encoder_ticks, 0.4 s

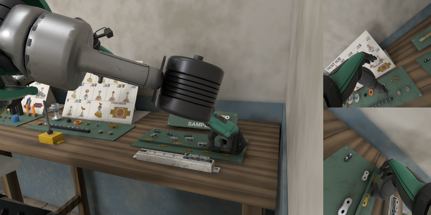R joints 53 61 -64 87 38 -94 116, 486 -461 13, 0 0 -100, 1 -100 0, 18, tips 16 24 107, 17 70 108, 6 44 74, -10 40 66, -21 39 60. L joints 58 3 -34 88 12 -100 34, 589 24 223, 0 0 -100, -100 0 0, 96, tips 15 12 123, 21 -106 124, 4 -106 125, -13 -107 122, -28 -104 102. Torso joints 285. Base. Camera -210 -598 370, 86 43 -28, 43 -90 -6
2654,2737,1321,3043,2475,976,3365,18,16,24,107,17,70,108,6,44,74,-10,40,66,-21,39,60,2709,2083,1661,3051,2181,910,2440,96,15,12,123,21,-106,124,4,-106,125,-13,-107,122,-28,-104,102,285,0,0,2048

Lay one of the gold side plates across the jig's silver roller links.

2646,2724,1317,3024,2467,990,3369,19,17,24,106,17,70,107,6,44,74,-10,40,66,-21,39,60,2709,2082,1661,3051,2181,910,2440,96,15,12,123,21,-106,124,4,-106,125,-13,-107,122,-28,-104,102,285,0,0,2048
